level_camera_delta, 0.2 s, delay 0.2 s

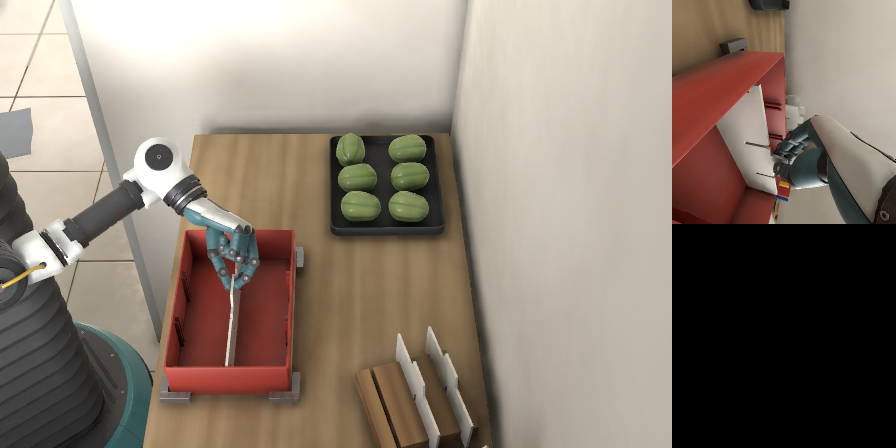R -169 1044 812, 7 61 -79, 100 -4 5, 0, tips 15 40 125, 24 54 126, 6 54 125, -10 43 56, -22 42 51. Base. Camera 1140, 0 74 67, 100 0 0

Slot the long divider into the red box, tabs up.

R500506500500500500504t500497500i500503500m500503500r500499501l500500500 B500500500
